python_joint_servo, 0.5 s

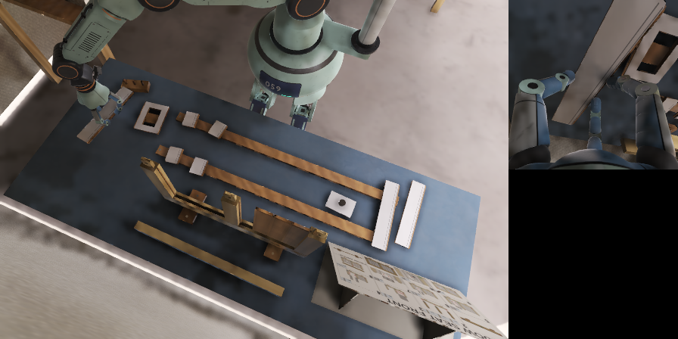R joints 52 66 62 8 50 -139, 378 -511 88, 1 3 -100, 13 99 3, 49, tips 0 -39 147, 23 19 145, -23 19 145. Torso joints 301. Base. Camera 742 153 1026, -36 -12 -92, -38 92 3
arm.servo_j([0.909, 1.156, 1.075, 0.138, 0.866, -2.433])
arm.gripper.move(0.049)
arm.move_thumb(0.000, -0.039, 0.147)
arm.move_index(0.023, 0.019, 0.145)
arm.move_middle(-0.023, 0.019, 0.145)
torso.move(0.301)
base.move(0.000, 0.000, 0.000)

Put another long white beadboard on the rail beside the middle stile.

arm.servo_j([0.910, 1.154, 1.079, 0.138, 0.863, -2.434])
arm.gripper.move(0.034)
arm.move_thumb(0.000, -0.022, 0.142)
arm.move_index(0.014, 0.008, 0.140)
arm.move_middle(-0.014, 0.007, 0.141)
base.move(0.001, 0.069, -0.002)
